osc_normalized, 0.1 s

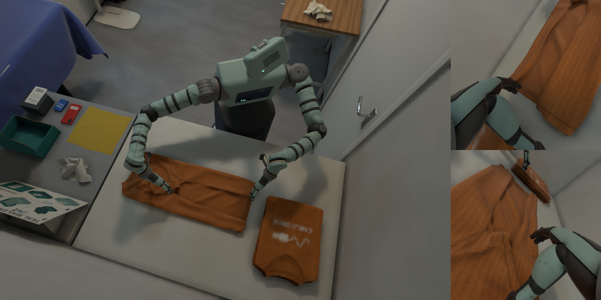R 451 -552 72, 3 2 -100, 77 64 3, 81, tips 12 -22 97, 18 101 97, 3 101 98. L 581 -97 72, 1 0 -100, -62 78 0, 81, tips 12 22 96, 18 -101 97, 3 -102 98. Base. Camera 896 -350 1315, -40 11 -91, 24 97 1

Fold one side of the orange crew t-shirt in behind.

[0.037, 0.041, 0.040, 0.010, -0.014, -0.079, -1.00, 0.000, 0.000, 0.000, 0.000, 0.000, 0.000, 0.000, 0.000, 0.000, 0.000, 0.000, 0.000, 0.000, 0.000, 0.000, -1.00, 0.000, 0.000, 0.000, 0.000, 0.000, 0.000, 0.000, 0.000, 0.000, 0.000, 0.000, 0.000]
